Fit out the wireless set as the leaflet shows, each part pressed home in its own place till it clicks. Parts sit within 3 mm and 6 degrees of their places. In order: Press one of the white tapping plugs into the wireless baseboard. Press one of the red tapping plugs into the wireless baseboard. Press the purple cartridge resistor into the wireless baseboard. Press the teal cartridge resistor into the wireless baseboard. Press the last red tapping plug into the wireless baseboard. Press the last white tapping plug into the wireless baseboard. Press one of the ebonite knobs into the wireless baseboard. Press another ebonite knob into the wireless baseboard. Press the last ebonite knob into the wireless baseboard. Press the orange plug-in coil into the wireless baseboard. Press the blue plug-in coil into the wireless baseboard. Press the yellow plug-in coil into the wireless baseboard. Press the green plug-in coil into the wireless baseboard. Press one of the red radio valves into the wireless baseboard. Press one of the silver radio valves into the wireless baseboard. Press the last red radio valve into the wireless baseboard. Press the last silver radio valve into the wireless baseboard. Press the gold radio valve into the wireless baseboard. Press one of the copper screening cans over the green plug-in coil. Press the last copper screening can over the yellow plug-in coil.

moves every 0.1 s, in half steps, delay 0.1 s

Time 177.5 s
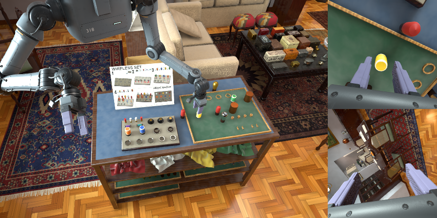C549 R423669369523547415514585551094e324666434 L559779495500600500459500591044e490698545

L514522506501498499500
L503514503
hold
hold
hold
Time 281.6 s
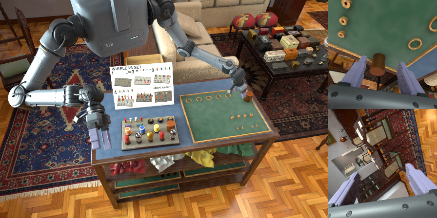C549 R444684362524547415514585551094e345681427 L635772527535592518452501588064e536702558

L582508541505508493500
L567510534505506493500
L551514526503506494500
L529520514
L511520506
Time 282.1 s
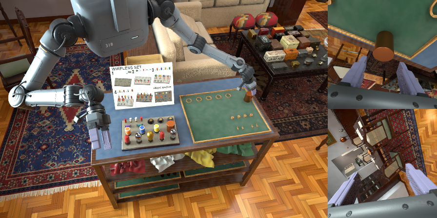C549 R444684362524547415514585551094e345681427 L654775537541589519458500591064e551693554

L501514499
hold
hold
hold
L497522500
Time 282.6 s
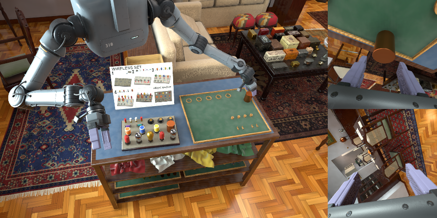C549 R444684362524547415514585551094e345681427 L655777537541589519458500591064e553692552

L500540500
L499540499
L500528500501500499500
hold
L500504500
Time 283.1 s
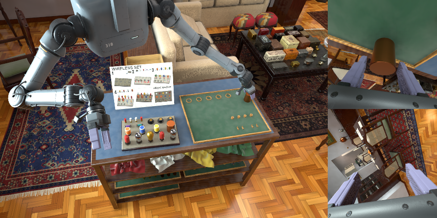C549 R444684362524547415514585551094e345681427 L654786537541589519458500591064e556691546

hold
L500500500
L499500501500500500494
hold
hold
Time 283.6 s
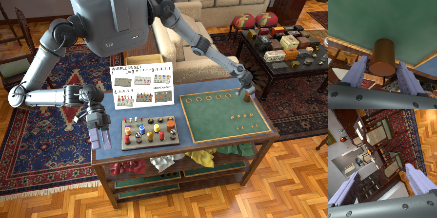C549 R444684362524547415514585551094e345681427 L654786537541589519458500591064e556691546

hold
L500500500500500500494
hold
L500500500500500500494
hold
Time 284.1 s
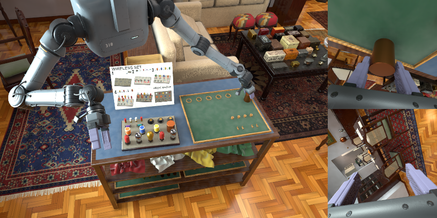C549 R444684362524547415514585551094e345681427 L654786537541589519458500591050e556691546

hold
hold
L501482499500500500494
L501460499
L500444500e486504543
L499440501
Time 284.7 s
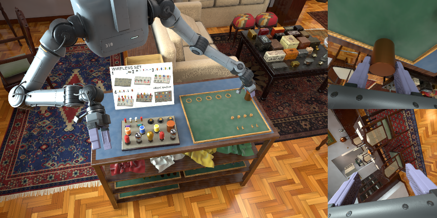C549 R444684362524547415514585551094e345681427 L654780537542589519458500591050e554692549

L500460503
L501486501
hold
hold
L476488486500508500500
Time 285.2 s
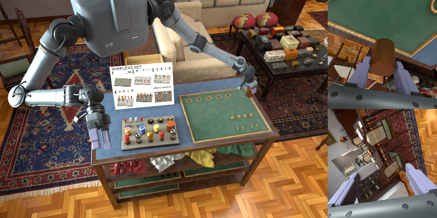C549 R444684362524547415514585551094e345681427 L654773537541589519458500591050e552692555

L447476472500518500500
L422480466500526500500
L410484458500532500500
L403488454500534500500
L401490452501532501500e439512546
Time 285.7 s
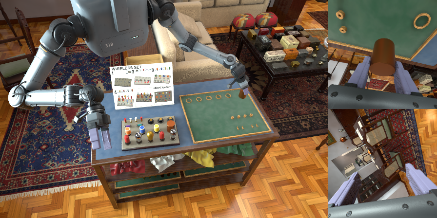C549 R444684362524547415514585551094e345681427 L636768529545589510478500598050e539698566

L401492452501532501500
L403492451499534501500
L400494451499534501500
L400494451500532500500
L400494451500532500500e467484541
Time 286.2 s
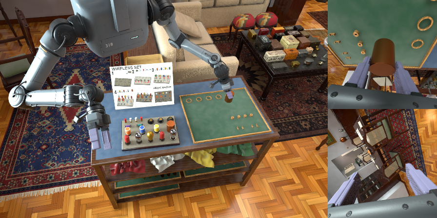C549 R444684362524547415514585551094e345681427 L609765516546589496509499600050e523700577

L401492452499534501500e476480541
L401492452499534501500
L401494452500532500500
L399494452500532500500
L400492454500534500500
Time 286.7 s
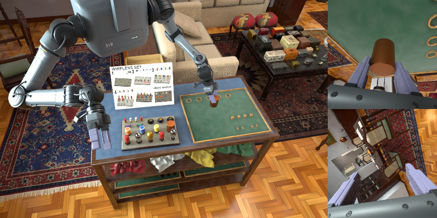C549 R444684362524547415514585551094e345681427 L582763503542589483539499592050e517695588

L403490454500534500500e516476523
L401492452500532500500e525478515
L400492454499532501500e527482508
L399492452499534501500e530488500
L400492454500534500500e534496490
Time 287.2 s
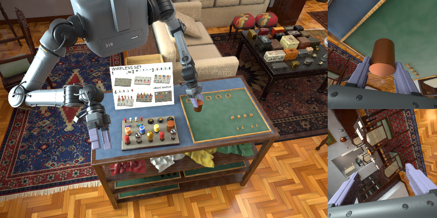C549 R444684362524547415514585551094e345681427 L554761491535589470566500575050e521689593

L400492454500532500500e535504482
L400492454500532500500e531510471
L398492455500532500500e528518463
L397492453500532500500e522526456
L397492453500532500500e515532448
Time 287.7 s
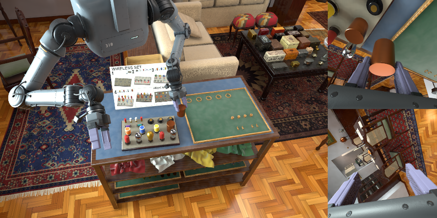C549 R444684362524547415514585551094e345681427 L526759478524589461586499552050e530690587

L397494453499534501500e507534442
L398500455499534501500
L403506459501530501500
L411512463501528501500
L430522469500524500500
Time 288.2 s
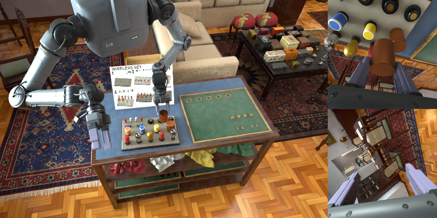C549 R444684362524547415514585551094e345681427 L499759467511589456597500524050e531700571

L453532481500518500500
L475532491
L492526497
L500514500500502500500
L500504500
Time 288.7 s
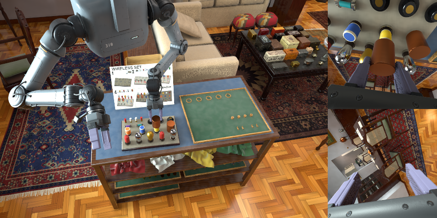C549 R444684362524547415514585551094e345681427 L490766463506589455599499513050e525704566

hold
hold
L501506504497500500500
L503516506496500501500
L503528506496500501500
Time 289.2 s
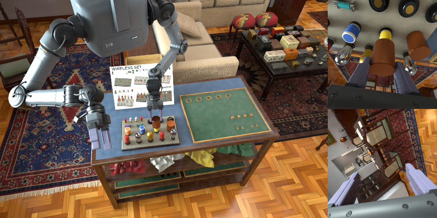C549 R444684362524547415514585551094e345681427 L490768463506588454599500512050e525704567

L501534501
L500536500
L500534500
L500532500
L500526500
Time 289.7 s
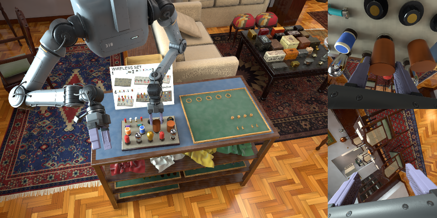C549 R444684362524547415514585551094e345681427 L490777464506588453599500512050e523704568

L500520500
L500512500
L500510500
L500510500
L500510500
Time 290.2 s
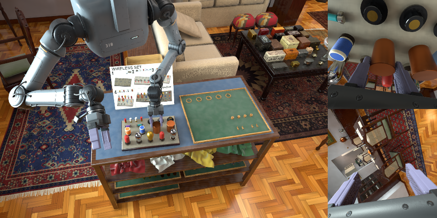C549 R444684362524547415514585551094e345681427 L490782464506588452599500512050e522705567

L500510500
L500510503
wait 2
L500504503
L500500503
L500498503
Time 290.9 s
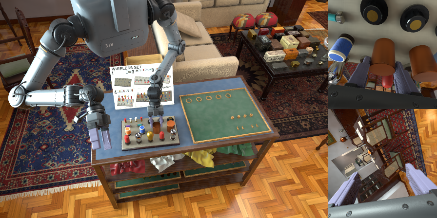C549 R444684362524547415514585551094e345681427 L490782463506587452599500512050e522705567

hold
hold
L500498503501500499514
hold
hold
hold
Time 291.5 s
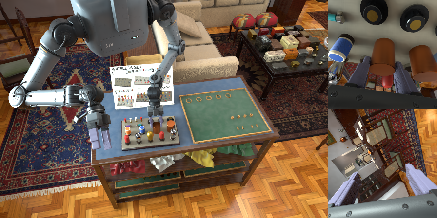C549 R444684362524547415514585551094e345681427 L490782463506588452599500512050e522705567

hold
hold
hold
hold
L500470497501500501500e513496499
L499438490
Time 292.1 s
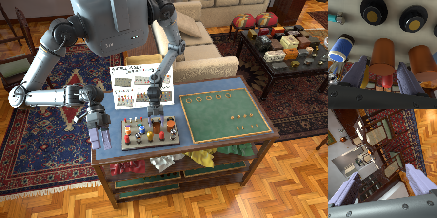C549 R444684362524547415514585551094e345681427 L490782464506588453599500512064e522705567

L497426465504502504500
L490426439507504507500
L489430426508504509500
L490440427508502509500
L491454440507502507500
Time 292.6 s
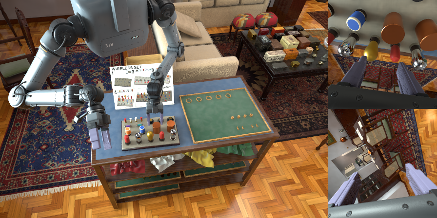C549 R444684362524547415514585551094e345681427 L488763452501590457599504510064e518708561

L492466450505504506500
L496482463506502503500
L497494476503500503500
L499500487
hold
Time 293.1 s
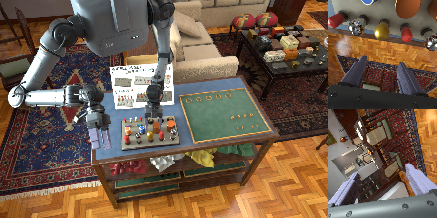C549 R444684362524547415514585551094e345681427 L486755440495592461599509509064e502713550

hold
hold
hold
hold
hold
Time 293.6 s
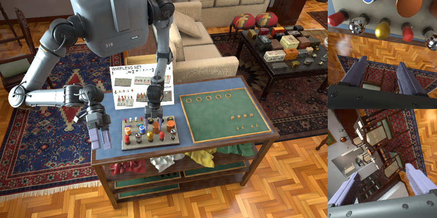C549 R444684362524547415514585551094e345681427 L486756439495592461599509509064e501713550

hold
hold
hold
hold
hold
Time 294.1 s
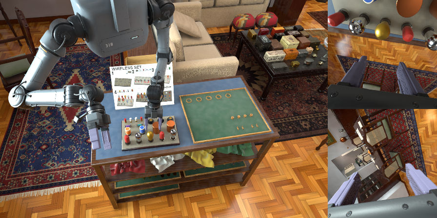C549 R444684362524547415514585551094e345681427 L486756439495592461599509509064e501713550

done
